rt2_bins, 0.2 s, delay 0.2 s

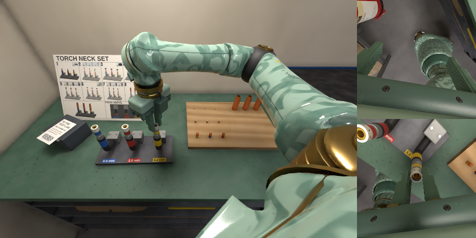R 445 -199 183, 1 0 -100, 26 -97 0, 20. L 383 290 299, 0 0 -100, 0 -100 0, 110. Base. Head -40 44. Camera 157 -53 511, 55 -46 -69, -64 -77 0

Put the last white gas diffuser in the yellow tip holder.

0 128 128 127 128 128 128 230 128 128 128 128 128 128 0 128 128 128 128 128
